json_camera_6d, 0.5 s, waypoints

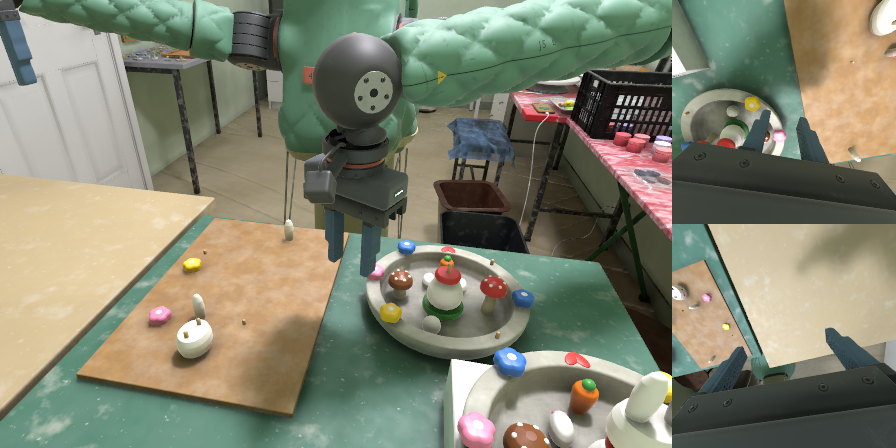R -450 -197 537, -1 86 51, -97 -14 21, 110. L 19 41 511, -1 86 51, -79 -32 52, 38. Camera 406, 1 -86 -51
{"right": {"position": [-0.450, -0.197, 0.537], "rotation": [-0.252, 0.495, -0.831, -0.968, -0.138, 0.211], "gripper": 0.110}, "left": {"position": [0.019, 0.041, 0.511], "rotation": [-0.613, 0.401, -0.681, -0.790, -0.321, 0.521], "gripper": 0.038}}

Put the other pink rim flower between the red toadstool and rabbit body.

{"right": {"position": [-0.451, -0.196, 0.537], "rotation": [-0.252, 0.494, -0.832, -0.968, -0.138, 0.211], "gripper": 0.110}, "left": {"position": [-0.181, 0.043, 0.509], "rotation": [-0.169, 0.501, -0.849, -0.986, -0.095, 0.140], "gripper": 0.038}}
